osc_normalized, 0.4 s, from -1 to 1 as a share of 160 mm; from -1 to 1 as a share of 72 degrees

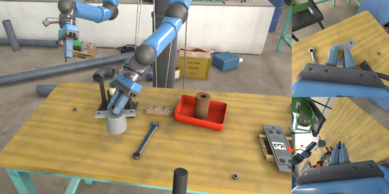R 611 -161 224, 58 34 -75, -18 -84 -52, 5. L 755 151 135, 61 -28 -74, -41 -91 1, 22. Base. Camera 1307 555 662, -73 -36 -58, -43 90 -2

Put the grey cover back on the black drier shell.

[0.000, 0.000, 0.000, 0.000, 0.000, 0.000, 1.00, -0.131, -0.078, 0.398, 0.003, -0.002, -0.026, 0.77, 0.000, 0.000, 0.000]
